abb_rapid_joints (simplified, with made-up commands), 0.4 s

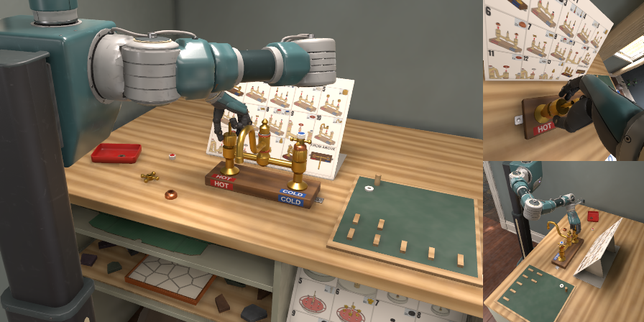R joints 85 48 -103 119 47 -97 122, 497 -183 1006, 0 1 -100, 68 -73 0, 42, tips 15 18 124, 24 75 126, 6 75 125, -10 40 66, -22 39 60. Torso joints 799. Base. Camera -636 -498 1512, 87 22 -45, 25 -97 2
MoveAbsJ [85.3,48.3,-102.7,119.3,47.3,-96.6,121.7], v10, fine, tool0;
g_MoveTo 41.7;
Set_thumb [15.0,18.5,124.3];
Set_index [23.9,75.0,125.7];
Set_middle [5.9,75.4,125.0];
Set_ring [-9.9,40.0,65.9];
Set_little [-21.6,38.9,59.7];
Set_torso [799.2];
Set_base [0.0,0.0,0.0];

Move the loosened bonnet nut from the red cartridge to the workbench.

MoveAbsJ [90.3,35.6,-107.9,102.0,74.2,-107.9,160.0], v200, fine, tool0;
g_MoveTo 42.0;
Set_thumb [15.1,18.6,124.3];
Set_little [-21.4,38.9,59.8];
Set_torso [803.1];
Set_base [0.1,0.0,0.0];
